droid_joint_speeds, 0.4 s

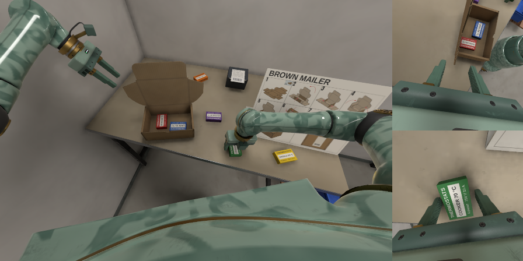R joints 58 54 -86 120 83 -93 105, 349 -230 792, 0 0 -100, -15 -99 0, 72. L joints 84 29 -59 50 133 -116 -37, 620 226 1020, -4 -48 -87, -100 9 0, 50. Torso joints 329. Base. Camera 137 -12 1350, 51 -9 -85, -17 -98 0

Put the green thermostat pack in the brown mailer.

[0.00, 0.00, 0.00, 0.01, 0.00, 0.00, 0.01, 0.40, 0.00, 0.00, 0.00, 0.00, 0.00, 0.00, 0.00, 0.54, 0.000, 0.000, 0.000, 0.000]
